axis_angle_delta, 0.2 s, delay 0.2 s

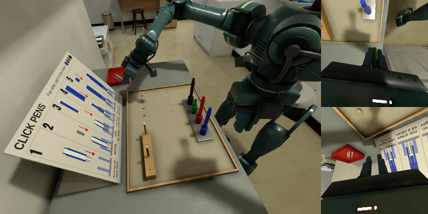R 597 -360 112, 40 -42 -81, 64 77 -8, 18. L 451 120 199, 1 0 -100, -84 54 0, 14. Base. Camera 737 210 503, -34 -61 -72, -85 52 -3

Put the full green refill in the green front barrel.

right position: 1.2 8.4 1.1; rotation: 0.18 0.24 0.95 17.0
left position: 0.0 0.0 0.0; gripper: 0.8
base: 0.0 0.0 0.0
